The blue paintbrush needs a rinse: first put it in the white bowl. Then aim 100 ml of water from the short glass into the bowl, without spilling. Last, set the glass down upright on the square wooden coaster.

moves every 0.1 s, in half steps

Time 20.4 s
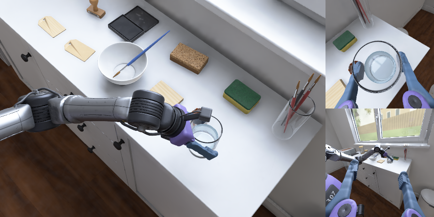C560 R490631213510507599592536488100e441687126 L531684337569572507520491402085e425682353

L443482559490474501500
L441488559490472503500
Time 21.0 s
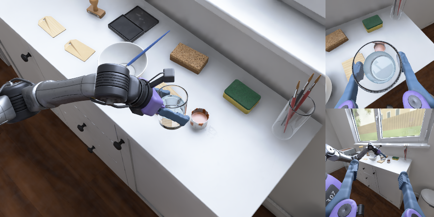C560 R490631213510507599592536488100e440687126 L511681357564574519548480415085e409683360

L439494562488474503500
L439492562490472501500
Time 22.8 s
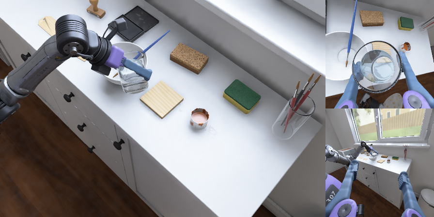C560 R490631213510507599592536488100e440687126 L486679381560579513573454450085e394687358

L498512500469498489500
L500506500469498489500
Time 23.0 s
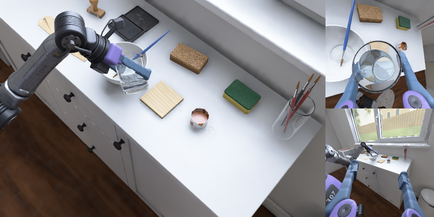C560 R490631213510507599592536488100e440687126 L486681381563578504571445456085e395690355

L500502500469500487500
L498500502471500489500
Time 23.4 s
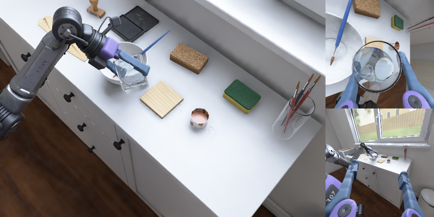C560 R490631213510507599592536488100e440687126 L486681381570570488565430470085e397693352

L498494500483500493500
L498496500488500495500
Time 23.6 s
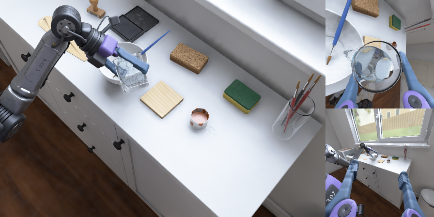C560 R490631213510507599592536488100e441687126 L486681381572567483563426475085e397693351

L500498502490500497500
L500496502492500497500
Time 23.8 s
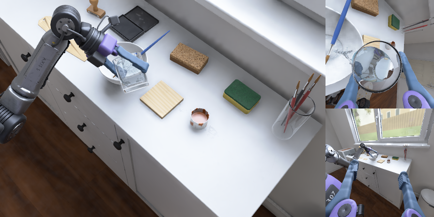C560 R490631213510507599592536488100e441687126 L486681381573566480562425478085e398694351

L498496502492500497500
L498496500492500497500
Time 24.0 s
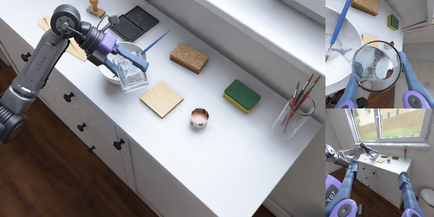C560 R490631213510507599592536488100e441687126 L486681382574564478561423480085e398694350

L500496500492500497500
L500496502492500497500
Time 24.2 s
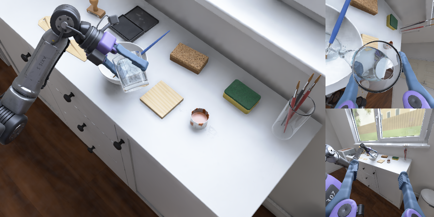C560 R490631213510507599592536488100e441687126 L486680382574562476560422483085e399694350

L498498502492500497500
L498498500492500497500
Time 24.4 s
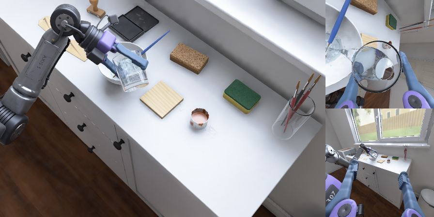C560 R490631213510507599592536488100e441687126 L486680382575561474559421485085e399694350

L498496500492500497500e510504495
L498496502490500497500
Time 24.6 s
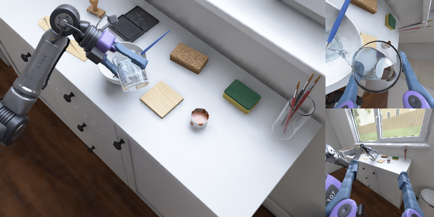C560 R490631213510507599592536488100e441687126 L486680382576559472558419488085e400695349

L498498502490500497500
L498498502492500497500
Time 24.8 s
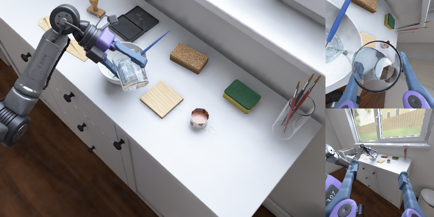C560 R490631213510507599592536488100e441687126 L485680382577557470557418491085e401695349

L500496500492500497500
L500496500492500497500
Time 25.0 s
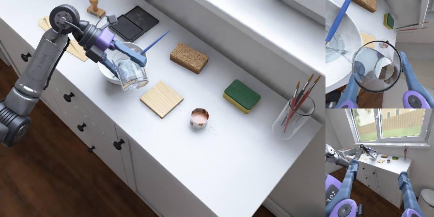C560 R490631213510507599592536488100e441687126 L485680382577555468556417494085e401695349

L498496502492500499500
L498498502496500498500
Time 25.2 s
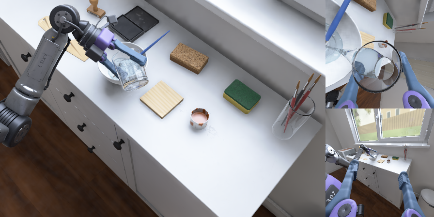C560 R490631213510507599592536488100e441687126 L485680383578553467555417496085e402695349

L500498500
hold
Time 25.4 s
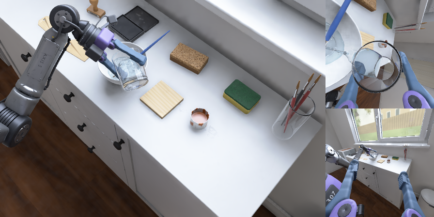C560 R490631213510507599592536488100e441687126 L485680383578553466555416496085e402695348

L500498498502500502500
L500500498512500505500
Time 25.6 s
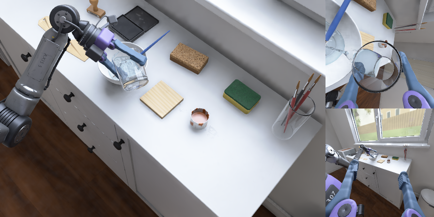C560 R490631213510507599592536488100e441687126 L485680383578553467555417496085e401695349

L502502496525500508500
L501502494531500511500
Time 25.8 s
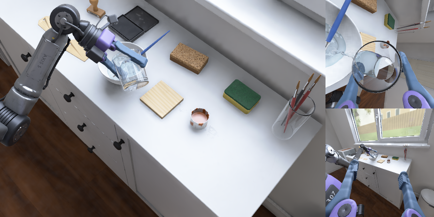C560 R490631213510507599592536488100e441687126 L486680382576559472558419488085e400695349

L501502494533500513500
L500504496533500513500e489492509
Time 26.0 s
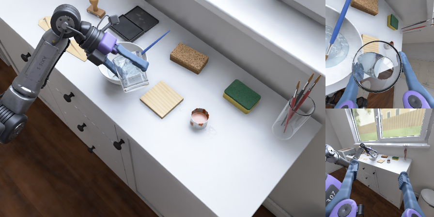C560 R490631213510507599592536488100e441687126 L486681382573566480562425478085e398693351

L500504496533500511500
L500500496533500511500
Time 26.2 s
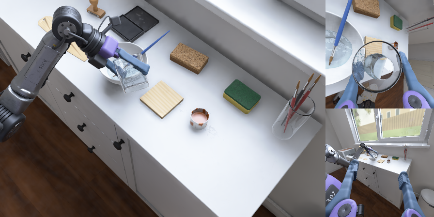C560 R490631213510507599592536488100e440687126 L486681381569571489566431469085e397693352

L500496496533500513500
L500490498533500513500
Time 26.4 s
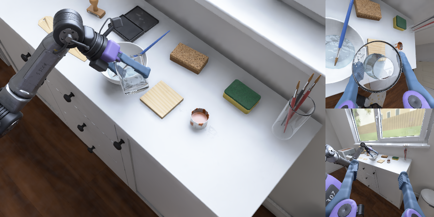C560 R490631213510507599592536488100e440687126 L486681381565576499569440460085e395691354

L500486500533500513500
L500486500527500510500
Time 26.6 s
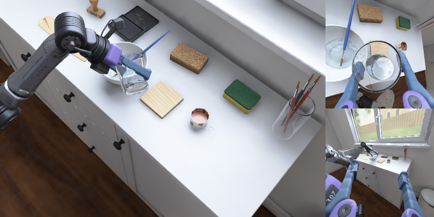C560 R490631213510507599592536488100e440687126 L486680381561579509572449453085e394688356

L500490498519502506500
L500492498523502508500
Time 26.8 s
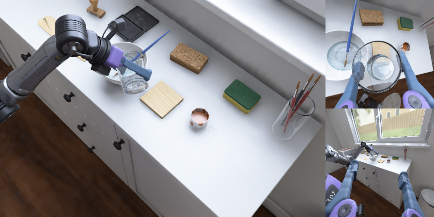C560 R490631213510507599592536488100e440687126 L486679381559579515573455449085e394687358

L500490500529502509500
L506492499525510508500
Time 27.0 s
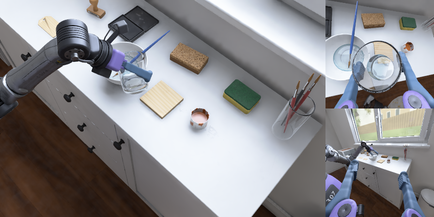C560 R490631213510507599592536488100e440687126 L486678381556579524575464444085e393684360

L514496499520518502500
L518502498516526499500
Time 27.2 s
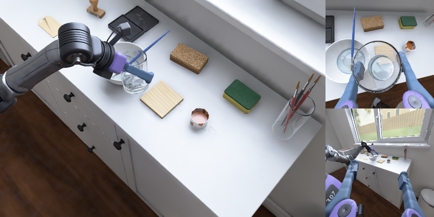C560 R490631213510507599592536488100e440687126 L488678381556578526571470436085e393682362

L520506496512530499500
L522506496510532497500
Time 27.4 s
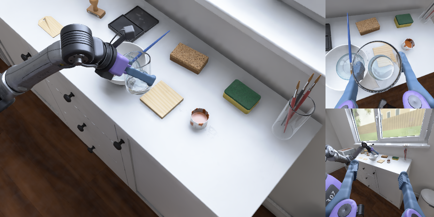C560 R490631213510507599592536488100e440687126 L490679380559577523563474427085e392682362

L522504496512534497500
L522504496512534497500
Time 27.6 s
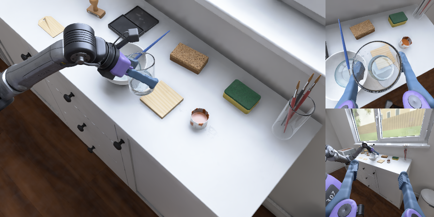C560 R490631213510507599592536488100e440687126 L493680380563576519553477418085e391681363

L522506496512532497500
L522506496512532497500
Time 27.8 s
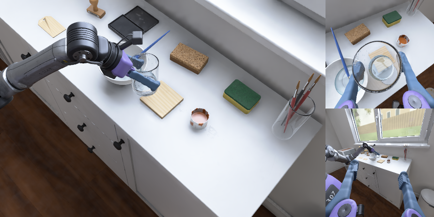C560 R490631213510507599592536488100e440687126 L495680380566574514542480411085e391681363

L522506496510532497500
L522504496510532497500
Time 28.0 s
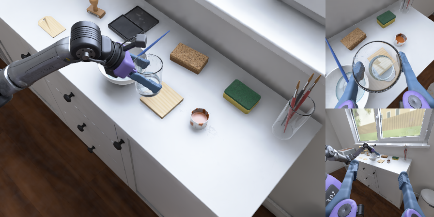C560 R490631213510507599592536488100e440687126 L498681379568573509530483406085e391679364

L522504496512534497500
L522506496512534499500e511492507
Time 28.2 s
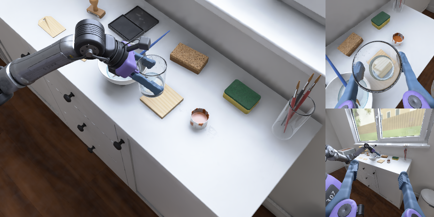C560 R490631213510507599592536488100e440687126 L500682379569572503517488402085e392678365

L520506496512532499500
L520504496512532497500
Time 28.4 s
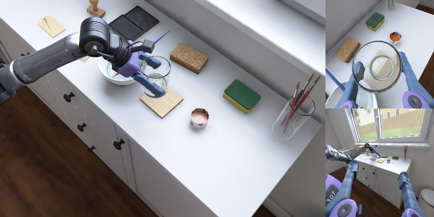C560 R490631213510507599592536488100e441687126 L503683379569572498505492400085e393677366

L520506496512532497500
L518514496510526497500
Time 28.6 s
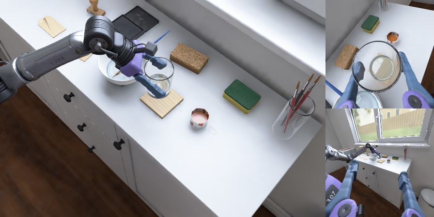C560 R490631213510507599592536488100e441687126 L505684378569572492492497400085e395676367

L512526497506518499500
L506528499502510500500
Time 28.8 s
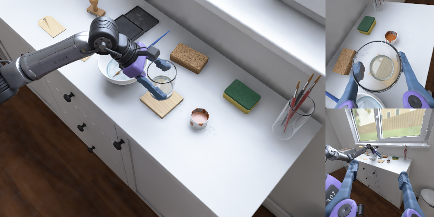C560 R490631213510507599592536488100e441687126 L507687378569572489485499401085e396676367

L502526500
L498516498
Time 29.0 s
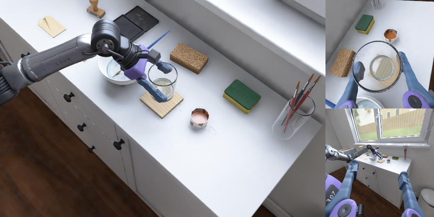C560 R490631213510507599592536488100e441687125 L507690378569572488483499401085e396677366

hold
hold
